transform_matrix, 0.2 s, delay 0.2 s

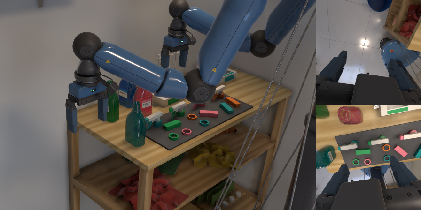R 493 14 243, 0 0 -100, 0 -100 0, 94. L 361 529 240, 0 0 -100, 0 -100 0, 94. Base. Camera -466 1174 828, 59 -67 -45, -72 -69 7
right matrix: 1.000 0.000 0.000 0.493 0.000 -1.000 -0.005 0.014 0.000 0.005 -1.000 0.243; gripper: 0.094
left matrix: 1.000 0.000 0.002 0.361 0.000 -1.000 -0.003 0.529 0.002 0.003 -1.000 0.240; gripper: 0.094
base: 0.000 0.000 0.000

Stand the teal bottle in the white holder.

right matrix: 1.000 0.000 0.000 0.493 0.000 -1.000 0.000 0.011 0.000 0.000 -1.000 0.242
left matrix: 1.000 0.000 0.001 0.362 0.000 -1.000 0.001 0.526 0.001 -0.001 -1.000 0.242
base: 0.000 -0.002 -0.001
